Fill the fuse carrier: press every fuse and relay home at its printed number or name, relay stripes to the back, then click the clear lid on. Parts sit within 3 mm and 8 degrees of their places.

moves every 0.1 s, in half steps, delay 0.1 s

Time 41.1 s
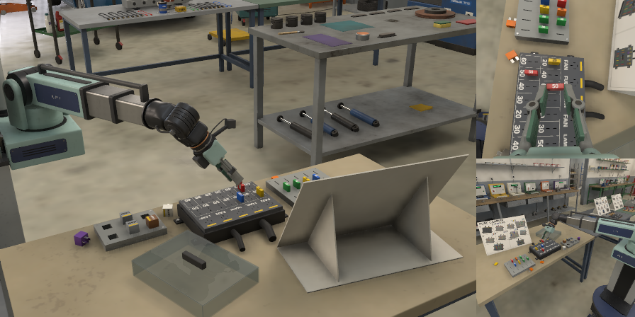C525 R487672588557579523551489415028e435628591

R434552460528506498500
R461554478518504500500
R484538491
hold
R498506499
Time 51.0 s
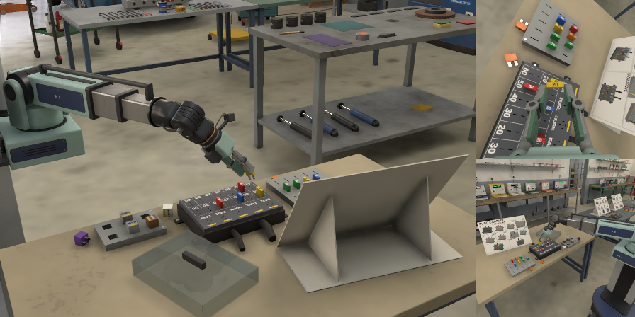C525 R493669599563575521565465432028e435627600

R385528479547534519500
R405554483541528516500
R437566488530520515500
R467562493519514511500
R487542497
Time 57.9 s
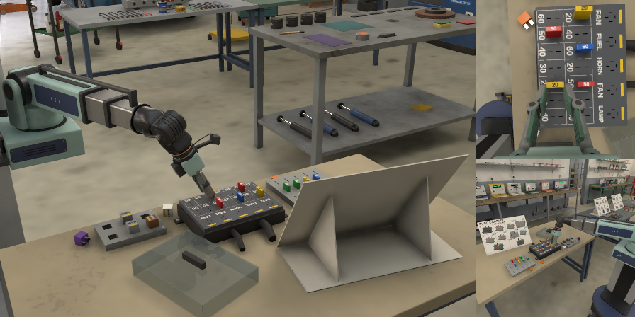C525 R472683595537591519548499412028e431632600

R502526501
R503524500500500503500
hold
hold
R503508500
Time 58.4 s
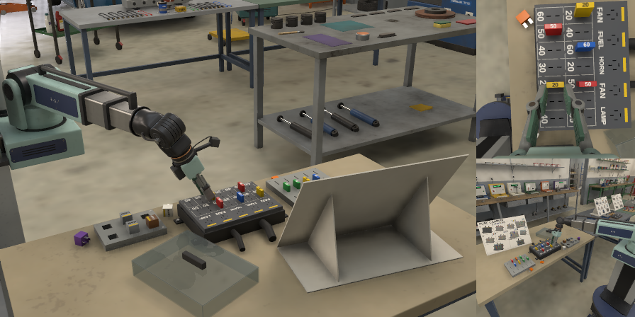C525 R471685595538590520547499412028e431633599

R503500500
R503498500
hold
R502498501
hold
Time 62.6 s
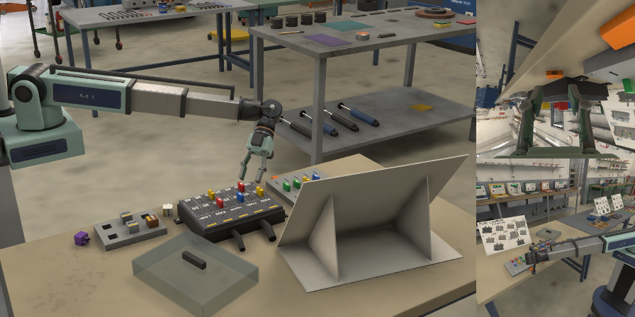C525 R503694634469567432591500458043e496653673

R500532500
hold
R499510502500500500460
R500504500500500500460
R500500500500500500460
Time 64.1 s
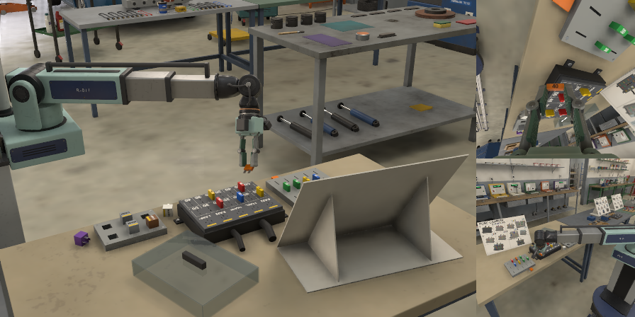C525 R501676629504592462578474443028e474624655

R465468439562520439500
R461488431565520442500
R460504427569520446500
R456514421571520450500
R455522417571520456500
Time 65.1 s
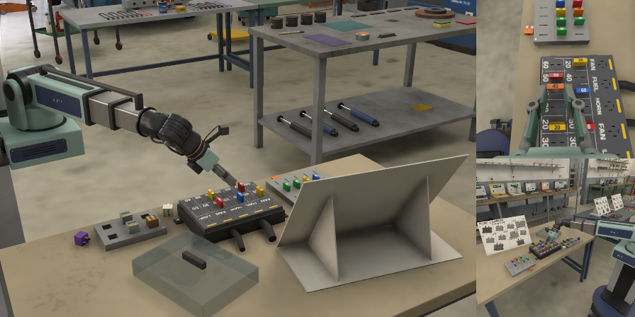C525 R486679603558576530548499412028e434634602

hold
hold
hold
R500510500
R500520500
R500528500
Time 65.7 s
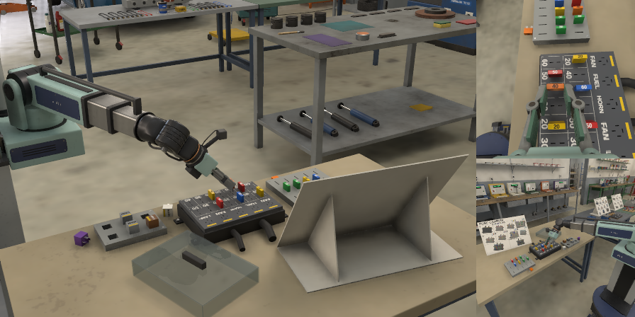C525 R486681602559575532547500412028e433638600

R500530500
R500530500
R500530500
R500526500
R501518498
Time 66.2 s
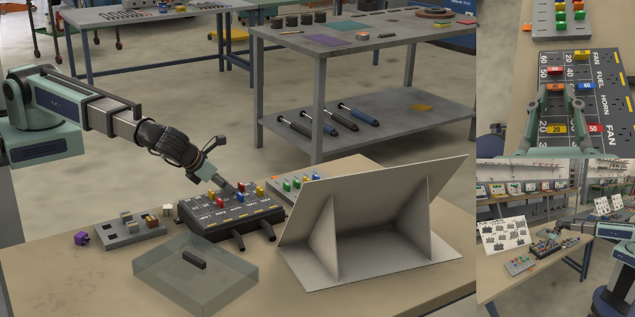C525 R486686602560573532548500412028e432642600

R501508498
R501500498
R500498500
hold
hold
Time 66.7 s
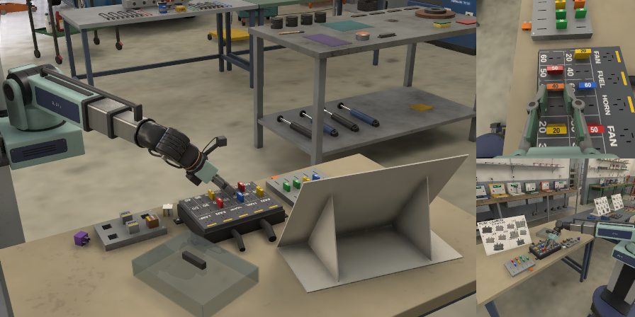C525 R486686602559574532548500412028e433642600

hold
R498498499500500500500
R498498499500500500512
hold
hold
hold
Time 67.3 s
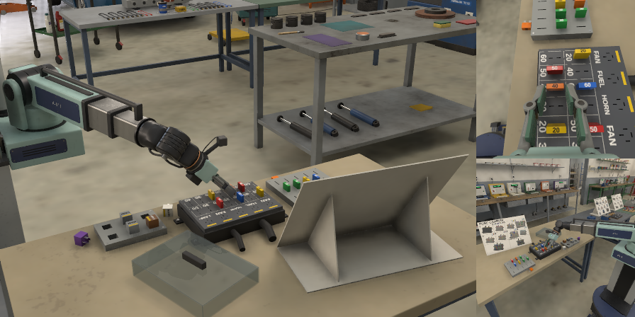C525 R486685602559574532548500412040e433641600

R495490496500502503500
R482470490504508508500
R458456475507518516500
R425454458514532527500
R400460442517546538500
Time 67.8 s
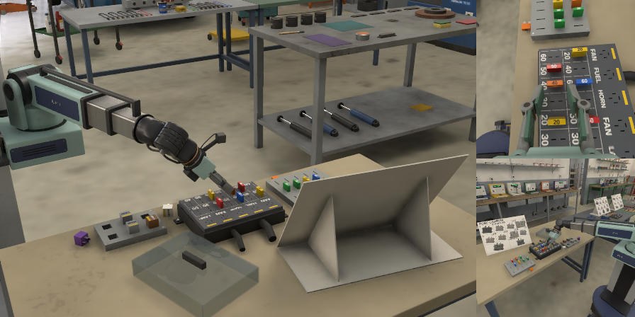C525 R483682601557576531544503410040e431637599

R385466435521558546500
R384470433520566551500
R385474435517572554500
R388476434513574553500
R390478436510578550500
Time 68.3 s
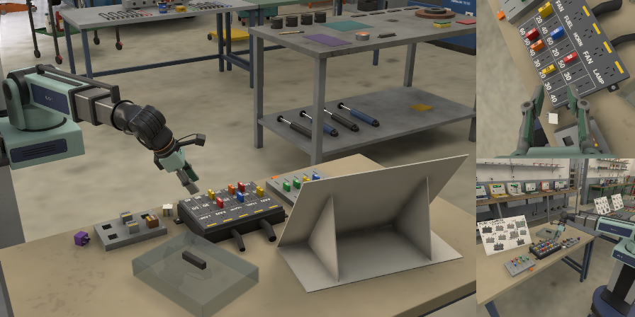C525 R458674586539590521495524403040e418623592

R390484436507580548500
R388492434503582547500
R388512434499580544500
R390538436495578540500
R405568446493570536500
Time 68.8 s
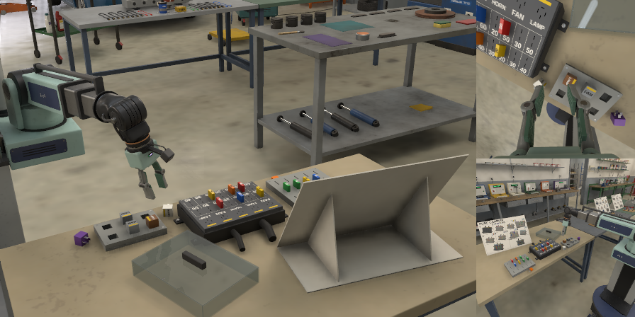C525 R435672573516598508437516424040e409619587

R431596460491562529500
R460604476492546522500
R481592489
R493564496
R498534499
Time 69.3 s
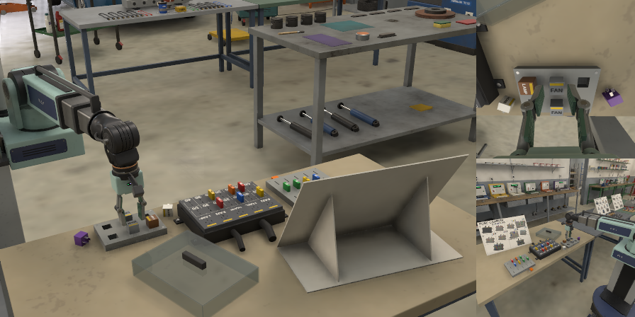C525 R424690566500600501413501451040e408634585

hold
hold
hold
R500500500500500500460
hold
hold
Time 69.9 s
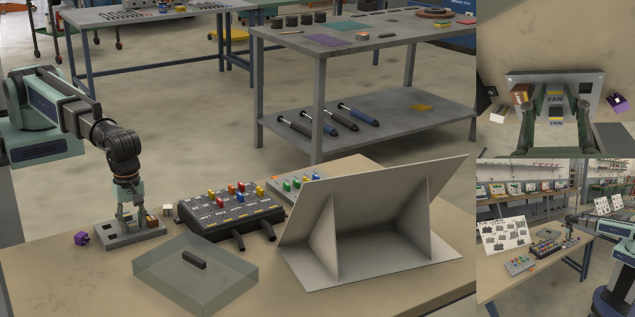C525 R424693566500600500412500452040e408635585

hold
hold
hold
R500496500
R502474501
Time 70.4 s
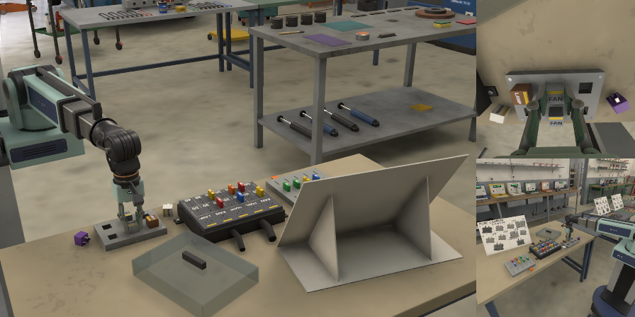C525 R424693566500600500412500452027e408635585

R507448501
R530428502
R558420502
R590434505
R611452508
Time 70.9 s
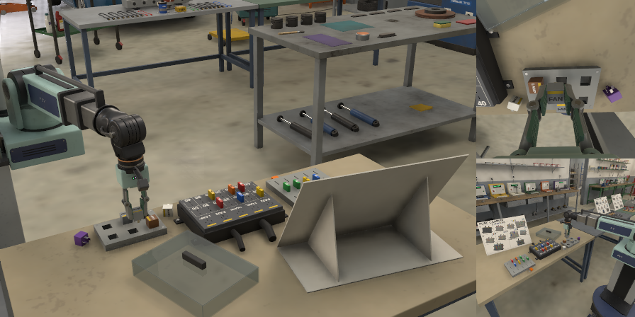C525 R431680567500600500412500452027e415624585

R624470508
R628482509
R630488507
R630490507
R630490507
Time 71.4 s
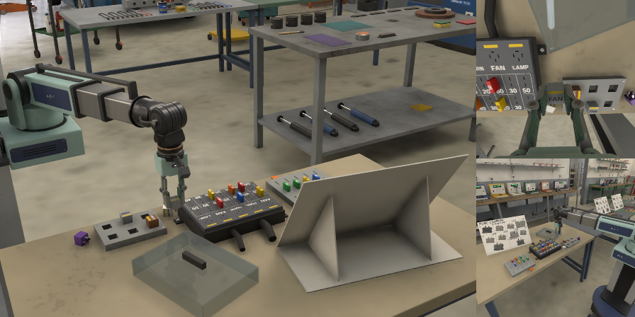C525 R458675568500600500412500452027e439620585

R630492507500502500500
R624502508
R614516507
R581532506
R549540504
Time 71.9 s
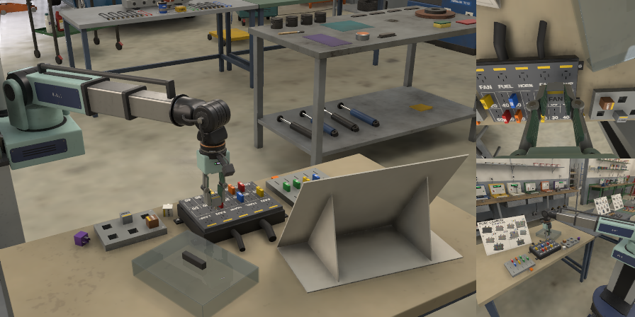C525 R481676570499600500412499452027e459620584

R520532501
hold
hold
hold
hold
R500510500
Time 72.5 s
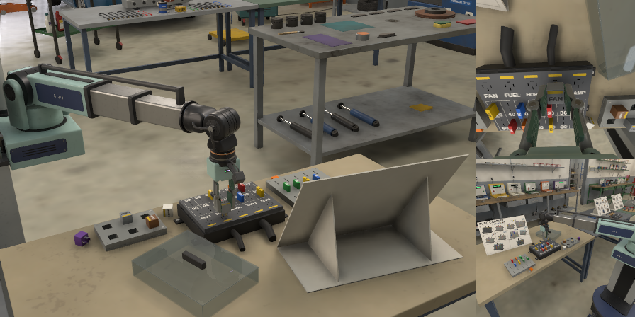C525 R485681570500600500412500452027e465625584

R502522501
R502528501
R500528500
R500526500
R500528500
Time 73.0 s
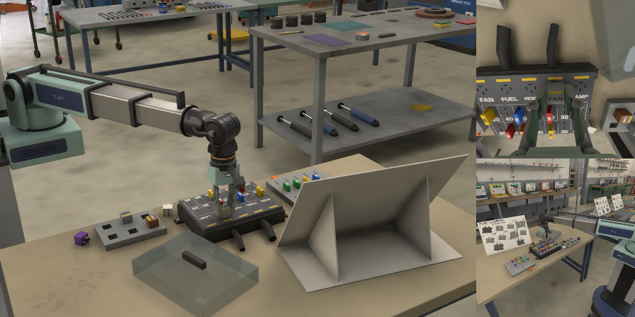C525 R485684570500600500412500452027e465628585

R500528500
R500520500500500500500
R500508500
R500500500
R500498500
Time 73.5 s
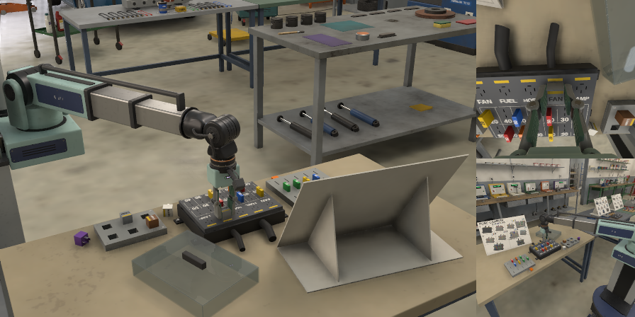C525 R485685570500600500412500452027e465629585

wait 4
R500496500
hold
hold
R500496500500500500512
hold
hold
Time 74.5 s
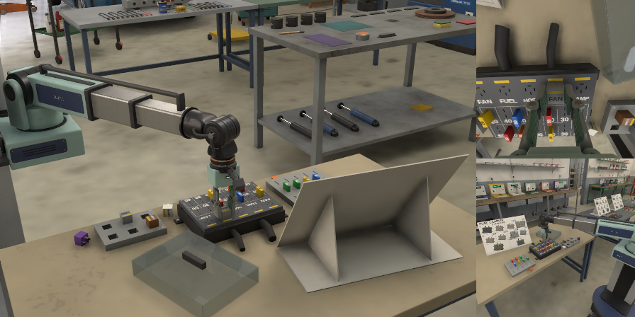C525 R485685570500600500412500452033e465629585

hold
R502486501
R505458504
R519432518
R540418539
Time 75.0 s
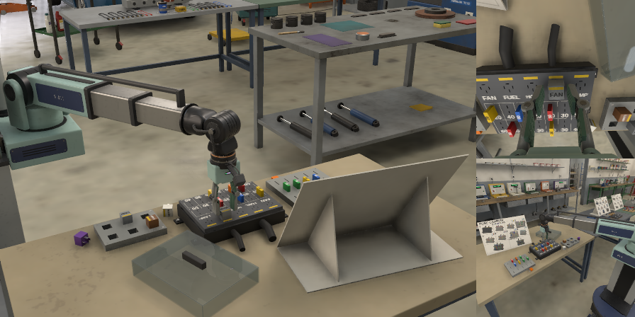C525 R486681570500600500412500452039e465626585

R566426561500500500495
R585448577
R597472587500500500490
R600490592
R602500594500500500495
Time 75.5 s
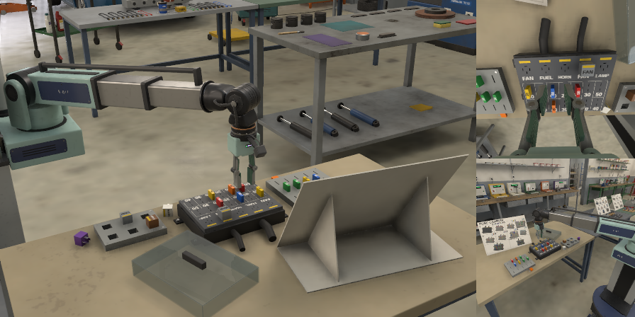C525 R503669586500600500412500452029e481615598

R603506595
R603508595
R603508595501502498500
R602508594
R602506594
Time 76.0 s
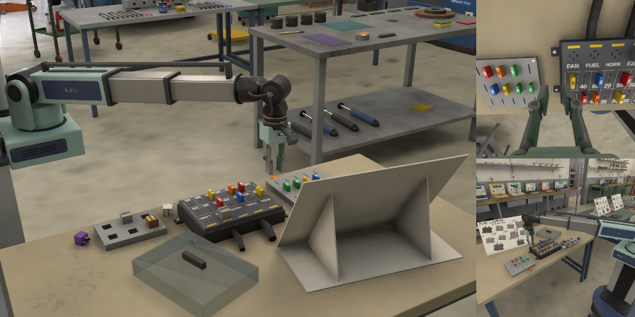C525 R524670606500600500412500453024e501616615

R602510594500500500497
R602512594
R600524592
R597540587
R583564575
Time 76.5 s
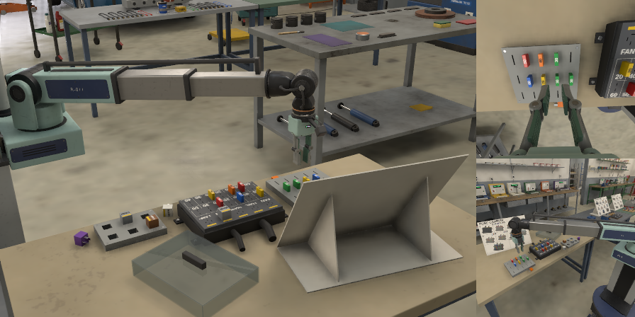C525 R543673624500600499412499453021e517617629

R563590559
R540596539
R520586520501502498500
R508560506
R502534501
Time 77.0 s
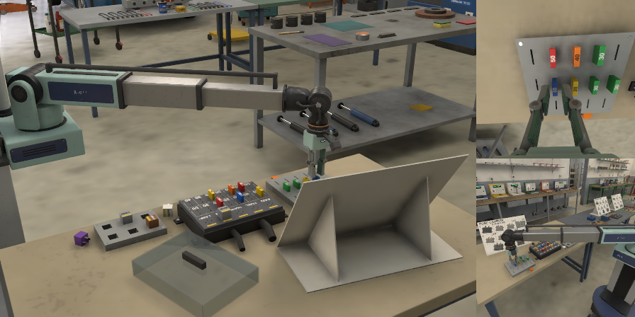C525 R554690633500600500411500454021e529632639

hold
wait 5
R500502500
hold
hold
R500500500500500500479
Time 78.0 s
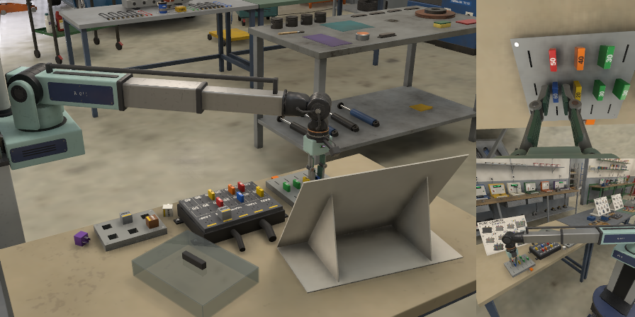C525 R554693633500600500411500454021e529636639

hold
hold
hold
hold
hold
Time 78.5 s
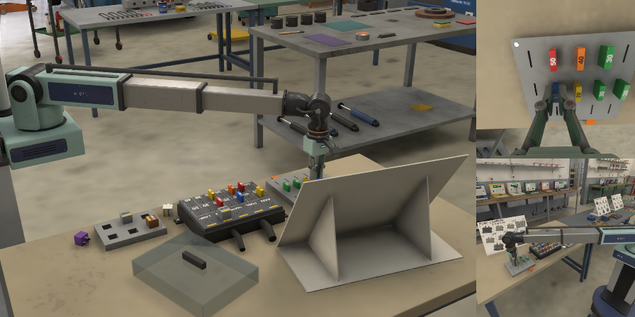C525 R554693633500600500411500454008e529636639

R500484500
R498458499
R482434493
R457420482500498500500
R426428469
R401446459
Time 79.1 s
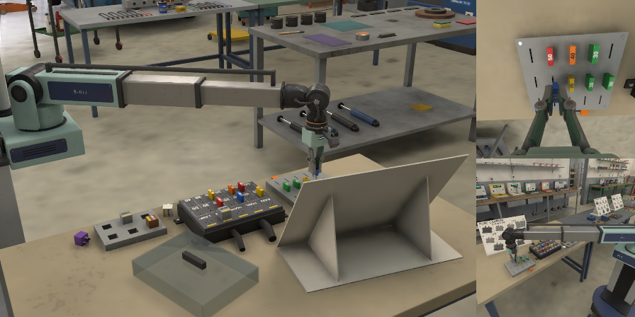C525 R550683632500600500412500453008e524625637

R384468452
R378484447
R376492448
R375496447
R376498448
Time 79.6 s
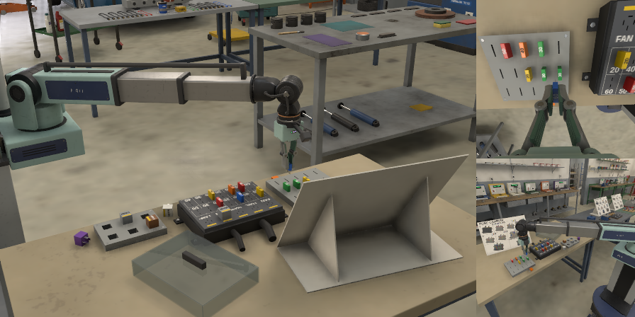C525 R529677623501600500412501453008e504621629

R379502448499498502500
R397510458
R426522469
R457526482
R481518492
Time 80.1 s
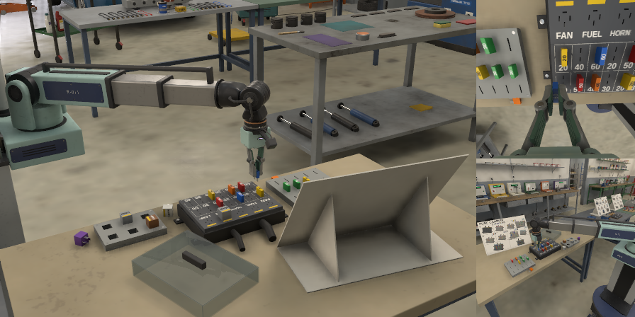C525 R506678613500600500412500452008e482623622

hold
R498502499
hold
hold
R500510500
R500522500
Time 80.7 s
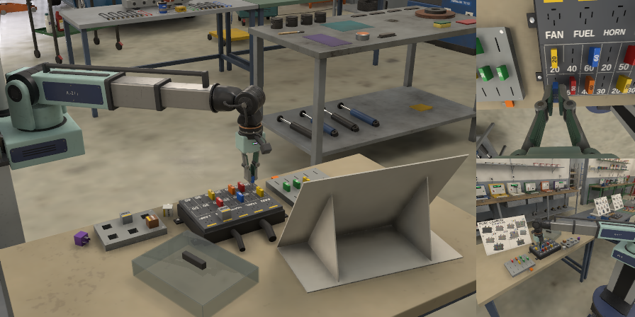C525 R503681612500600500412500452008e480625621

R500528500
R500530500
R499528502
R500530500
R500524500
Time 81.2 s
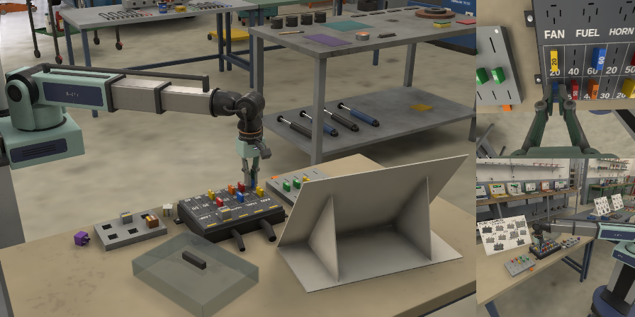C525 R503685612500600500412500452008e480629621

hold
R500506500
R500498500
R500496500
hold
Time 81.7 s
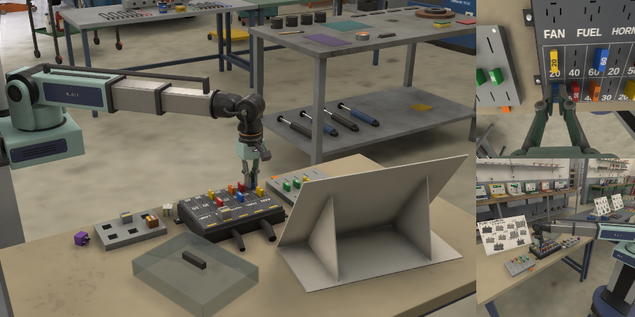C525 R503686612500600500412500452008e480629621

hold
R500496500500500500512
hold
hold
hold
R500496500
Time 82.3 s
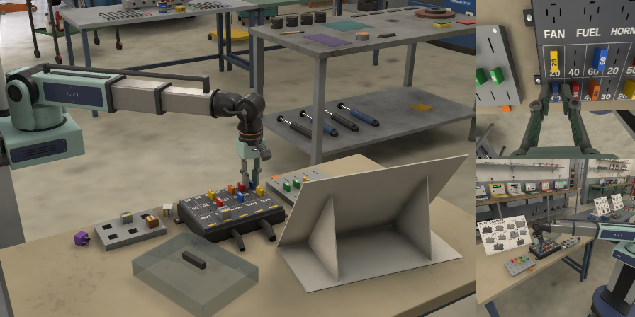C525 R503685612500600500412500452020e480629621

R504472501
R514444502
R543428505
R574430508
R606452511
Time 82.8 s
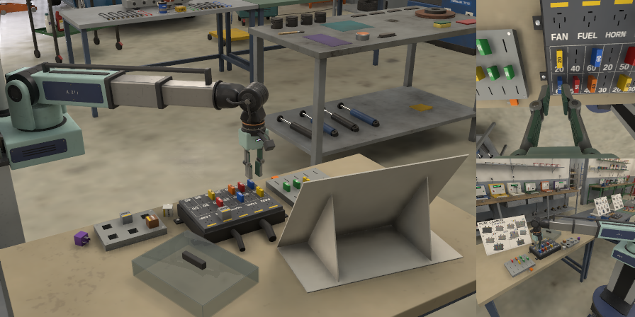C525 R507677612500600500412500452020e482623621

R625478514
R635502514
R639518515
R636534515
R627548513
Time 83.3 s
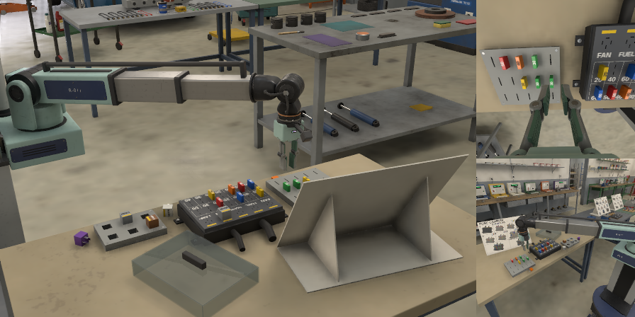C525 R533674615499600500412499452020e507618623

R607570512
R582586509
R550586506
R523574504
R506546502
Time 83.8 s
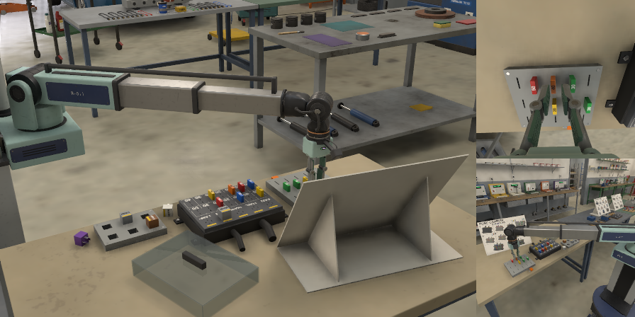C525 R552689617499600500412499452020e528631624

hold
R500506500
hold
hold
R500500500500500500480
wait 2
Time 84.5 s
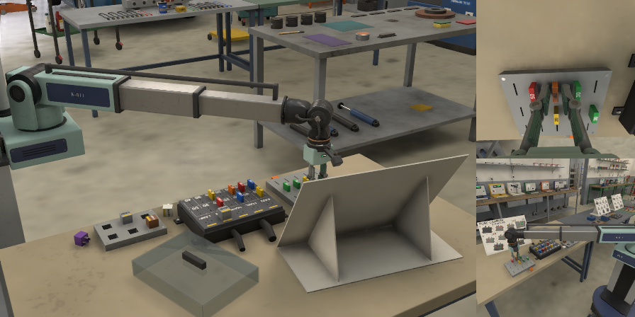C525 R552693617500600500412500452020e528636624

hold
hold
hold
R500486500
R498460499
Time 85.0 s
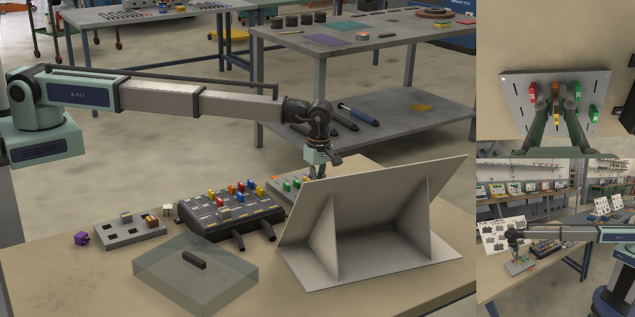C525 R552693617500600500412500452008e528636624

R481438492
R451428480
R419438466
R396452456
R382466450
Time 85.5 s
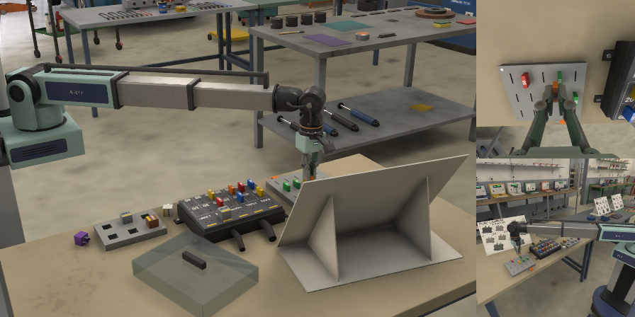C525 R544681614500600500412500452008e522626622

R377474451
R378478449
R377478451
R379484451
R382498453
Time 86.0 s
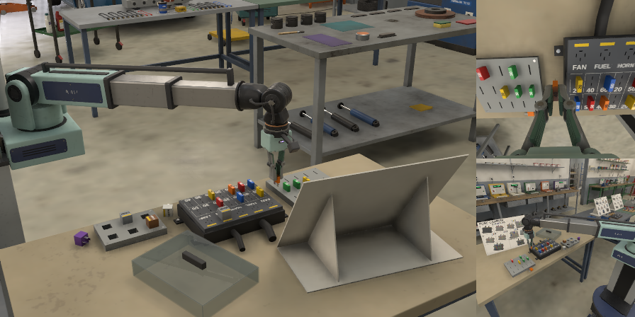C525 R516676602500600500412500452008e493620612

R403516460
R435532471
R466534484
R487524494
R496510499500500500500
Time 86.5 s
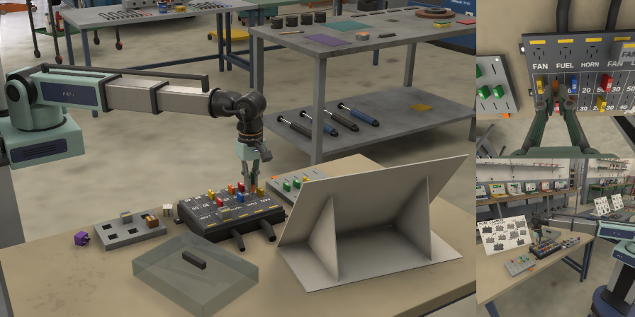C525 R503680597500600500412500452008e481624608

hold
hold
R501512498
R501522498
R501528498
R500528500
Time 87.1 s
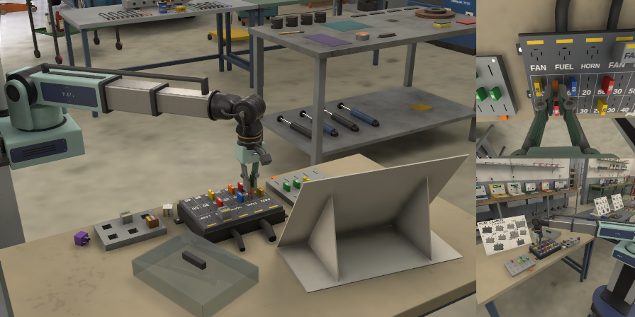C525 R502682596500600500412500452008e480626607

R500530500
R500532500
hold
hold
R501512498
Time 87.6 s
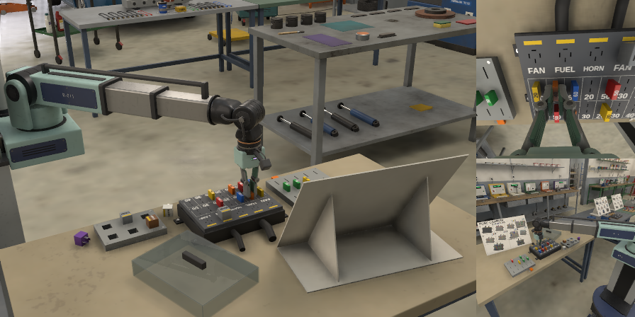C525 R502685596500600500412500452008e480629607

R501504498
R501502498
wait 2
R501508498
R501514498
R501522498
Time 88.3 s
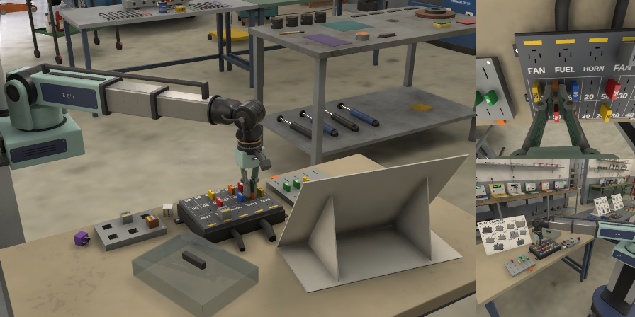C525 R502685596500600500412500452008e480629607

R501528498
R501530498
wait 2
R501514498
R501500498
R501498498
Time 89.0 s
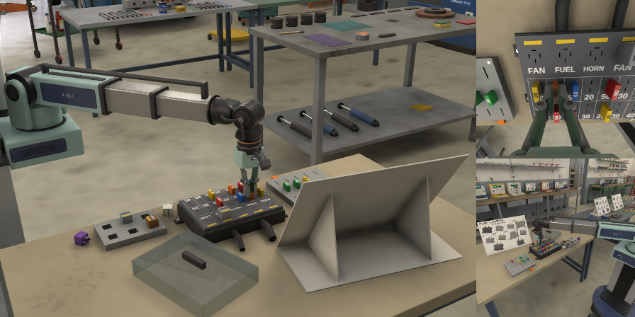C525 R502685596501600500412500452008e480629607

hold
hold
R500498500500500500512
hold
hold
R500498500
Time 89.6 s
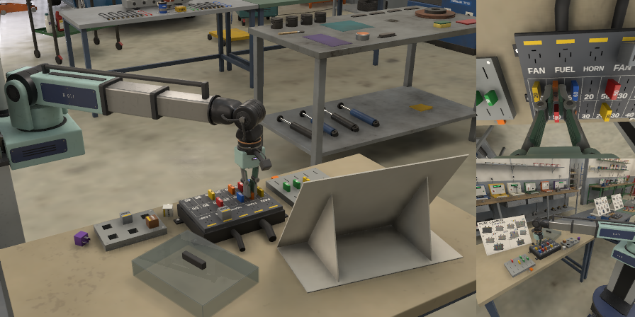C525 R502685596500600500412500452011e480629607

R500494500
R503470503
R509444508
R531428526
R552432547
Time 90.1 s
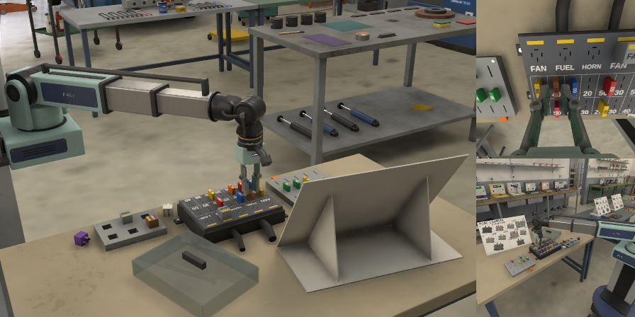C525 R503679597500600500412500452020e481622608

R578458569
R593492581
R598526585
R595550583
R581576571
